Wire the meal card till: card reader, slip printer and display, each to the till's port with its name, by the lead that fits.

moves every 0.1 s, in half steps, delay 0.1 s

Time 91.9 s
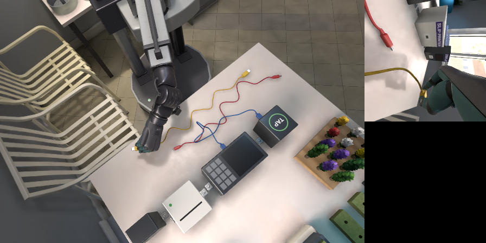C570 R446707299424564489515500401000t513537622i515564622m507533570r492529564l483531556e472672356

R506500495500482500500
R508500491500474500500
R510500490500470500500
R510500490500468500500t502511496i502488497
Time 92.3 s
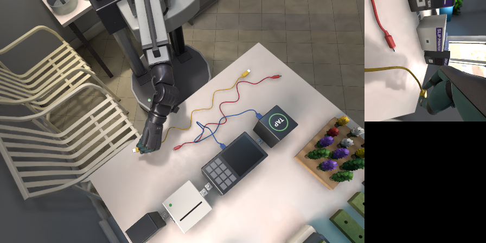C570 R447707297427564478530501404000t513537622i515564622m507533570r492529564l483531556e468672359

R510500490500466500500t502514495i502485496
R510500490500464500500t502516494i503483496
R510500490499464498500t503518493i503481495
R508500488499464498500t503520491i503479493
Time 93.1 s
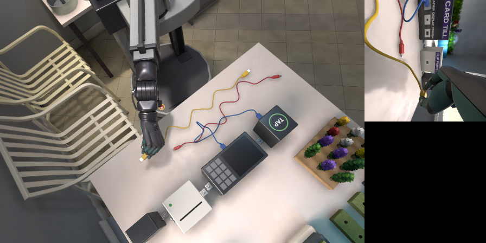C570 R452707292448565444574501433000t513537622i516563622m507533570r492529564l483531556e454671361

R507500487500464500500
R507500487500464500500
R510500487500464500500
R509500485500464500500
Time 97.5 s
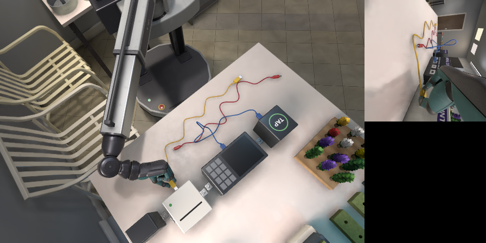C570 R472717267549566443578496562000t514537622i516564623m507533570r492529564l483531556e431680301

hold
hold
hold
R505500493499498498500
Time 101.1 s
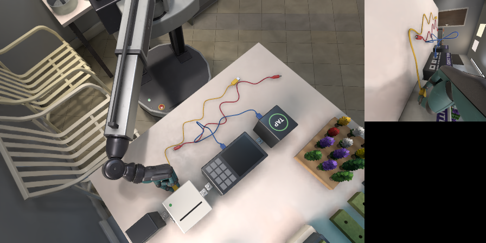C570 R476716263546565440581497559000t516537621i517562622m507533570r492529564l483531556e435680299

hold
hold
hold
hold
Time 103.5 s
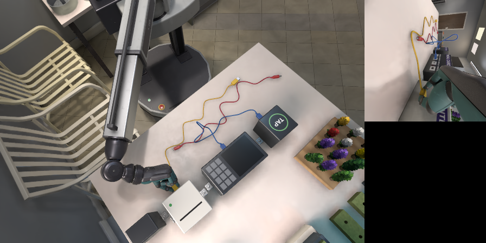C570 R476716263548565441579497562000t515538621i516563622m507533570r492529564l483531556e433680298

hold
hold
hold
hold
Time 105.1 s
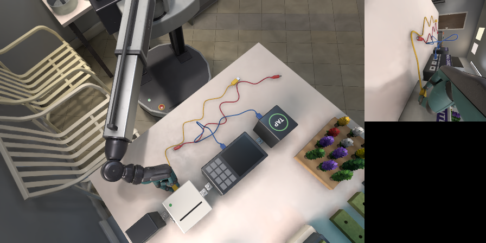C570 R476716263548565441579497562000t515538621i516563622m507533570r492529564l483531556e433680298

Rt501505498i501496499r500500499
Rt500499500i500501500r499500500l500500499
Rr499500500l500500499
Rt500499500i500501500r500500499l500500501
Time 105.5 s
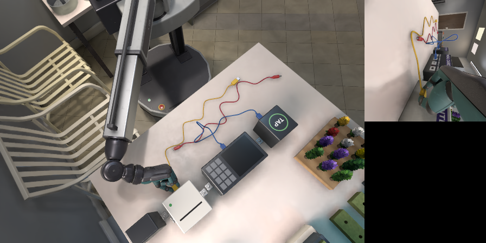C570 R476716263548565441579497562000t515535622i516565622m507533570r492529564l483531556e433680298

Rr501500500l500500501
Rt501497499i500503500
Rt501492499i500507500m500500505r500500504l500501504
Rt501489500r499499506l500500506
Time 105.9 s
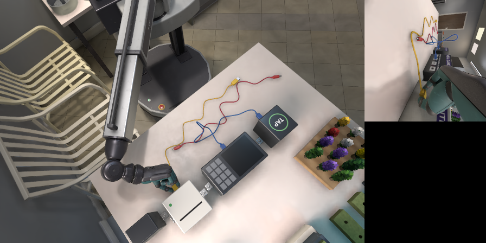C570 R476716263548565441578497562001t515533622i516566622m507533570r493529564l482531557e433680298

Rt500493500m499502511r499501509l500500510
Rt500497501m499501506l500500506
R503500500i500499500m499500507r499501505l500500506
Rm500501506r500501503l500500504
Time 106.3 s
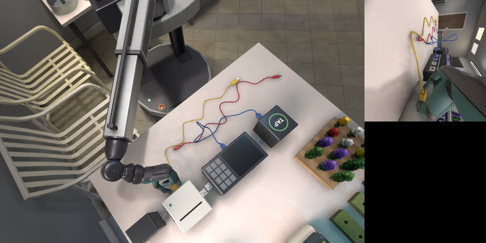C570 R476716263548565441578497562013t515525622i516572622m507534580r492530573l482531565e434680298

Ri500498500m500501505r500501503l500500504
R501496502r500501502l500501502
R498486504m500501502r499501502l500501502
R495472509m500501502l500501502
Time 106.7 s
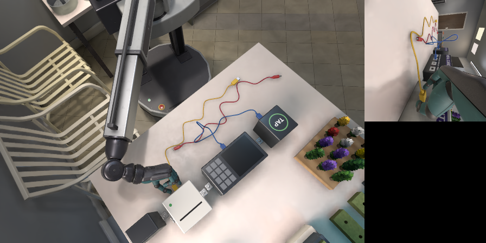C570 R476716264548565441579497562013t515525622i516571622m507534585r492531577l482531569e434679299

R488460517m500502502
R480456523
R477458529
R479464528
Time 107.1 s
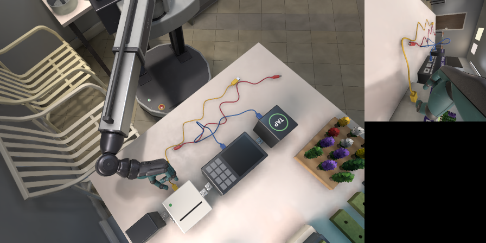C570 R472707268548565441579497562013t515525622i516570622m507536587r491531578l482532570e430671304

R485474520
R490482513
R495492507
hold
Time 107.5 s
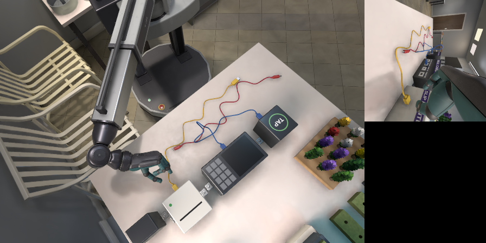C570 R469702273548565441579497562013t515525622i516570622m507536587r491531578l482532570e428667307

R500500497
hold
hold
hold
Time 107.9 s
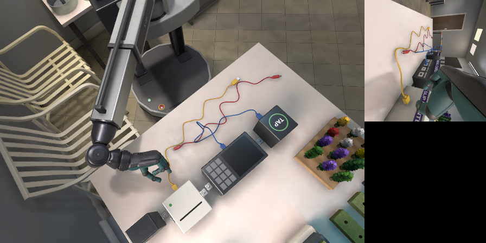C570 R469701272548565441579497562013t515525622i516570622m507536587r491531578l482532570e428667307

hold
hold
hold
hold
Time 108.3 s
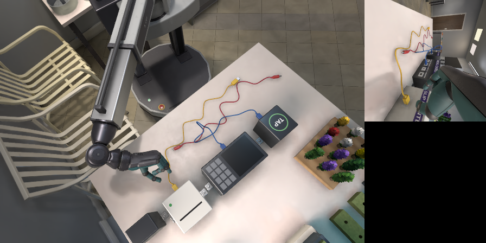C570 R469701272548565441579497562013t515525622i516570622m507536587r491531578l482532570e428667307

hold
hold
hold
hold
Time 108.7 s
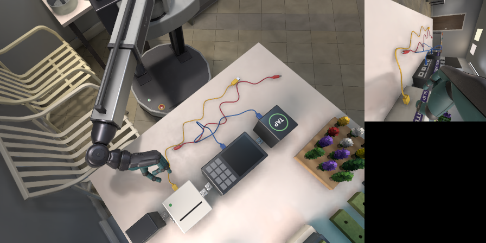C570 R469701272548565441579497562013t515525622i516570622m507536587r491531578l482532570e428667307

hold
hold
hold
hold
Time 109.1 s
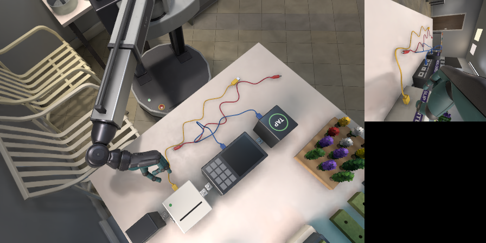C570 R469701272548565441579497562013t515525622i516570622m507536587r491531578l482532570e428667307

hold
hold
hold
hold
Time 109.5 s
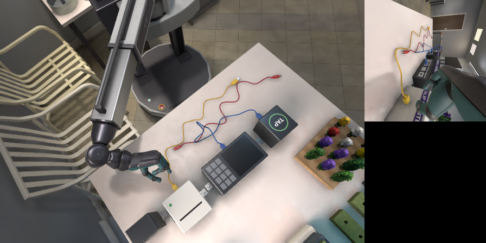C570 R469701272548565441579497562013t515525622i516570622m507536587r491531578l482532570e428667307

hold
hold
hold
hold
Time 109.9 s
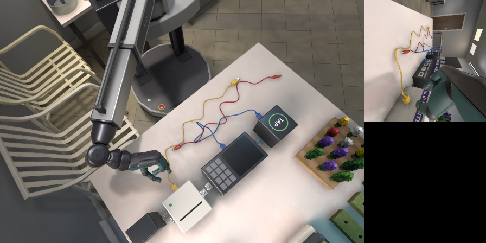C570 R469701272548565441579497562013t515525622i516570622m507536587r491531578l482532570e428667307

hold
hold
hold
hold
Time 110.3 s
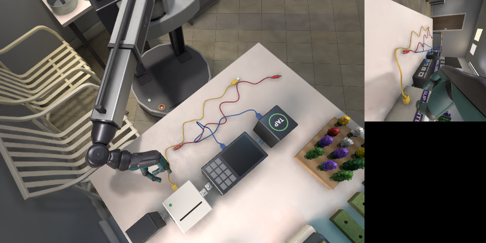C570 R469701272548565441579497562013t515525622i516570622m507536587r491531578l482532570e428667307

hold
hold
hold
hold
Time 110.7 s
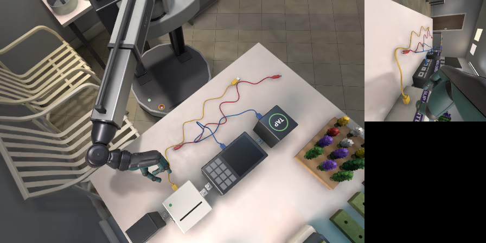C570 R469701272548565441579497562013t515525622i516570622m507536587r491531578l482532570e428667307

hold
hold
hold
hold
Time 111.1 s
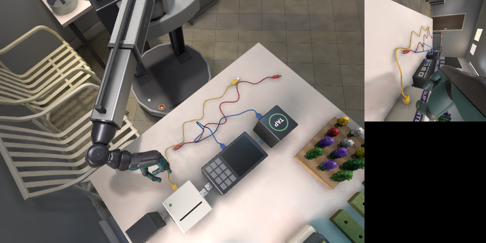C570 R469701272548565441579497562013t515525622i516570622m507536587r491531578l482532570e428667307

hold
hold
hold
hold
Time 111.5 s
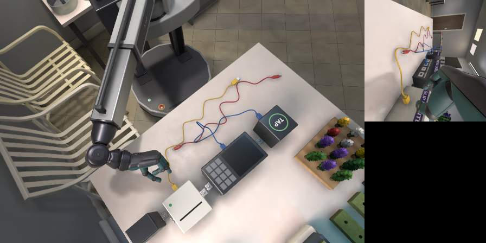C570 R469701272548565441579497562013t515525622i516570622m507536587r491531578l482532570e428667307

hold
hold
hold
hold
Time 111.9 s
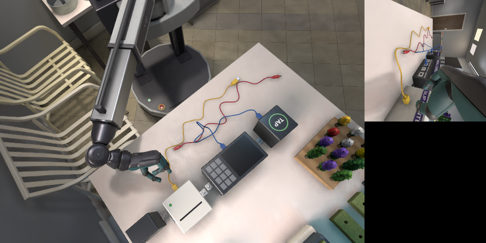C570 R469701272548565441579497562013t515525622i516570622m507536587r491531578l482532570e428667307

hold
hold
hold
hold
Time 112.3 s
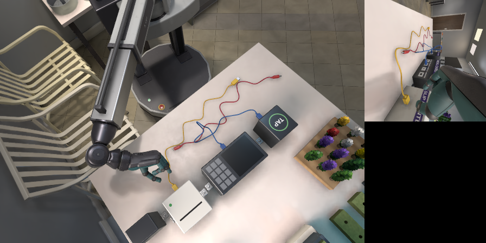C570 R469701272548565441579497562013t515525622i516570622m507536587r491531578l482532570e428667307

hold
hold
hold
hold
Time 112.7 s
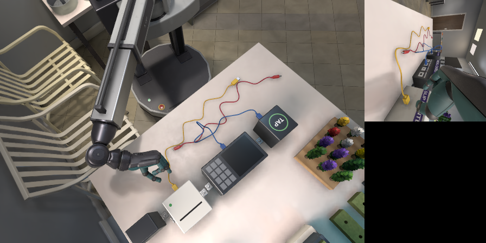C570 R469701272548565441579497562013t515525622i516570622m507536587r491531578l482532570e428667307

hold
hold
hold
hold
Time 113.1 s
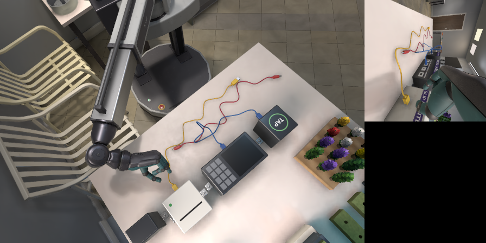C570 R469701272548565441579497562013t515525622i516570622m507536587r491531578l482532570e428667307

hold
hold
hold
hold
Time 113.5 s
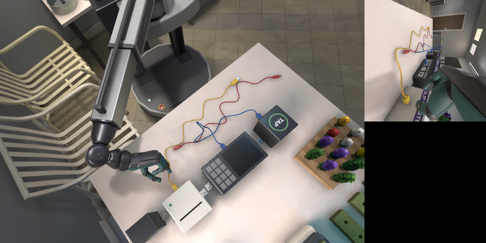C570 R469701272548565441579497562013t515525622i516570622m507536587r491531578l482532570e428667307

hold
hold
hold
hold
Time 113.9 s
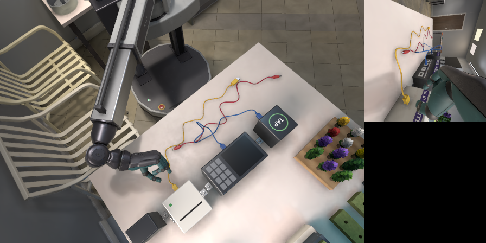C570 R469701272548565441579497562013t515525622i516570622m507536587r491531578l482532570e428667307

hold
hold
hold
hold
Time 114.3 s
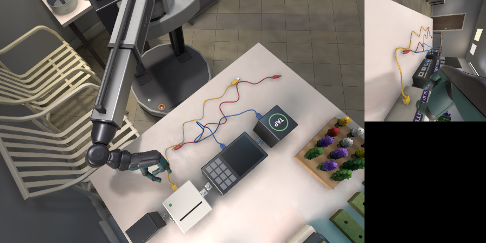C570 R469701272548565441579497562013t515525622i516570622m507536587r491531578l482532570e428667307

hold
hold
hold
hold
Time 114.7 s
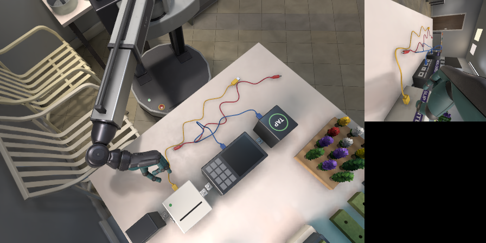C570 R469701272548565441579497562013t515525622i516570622m507536587r491531578l482532570e428667307

hold
hold
hold
hold
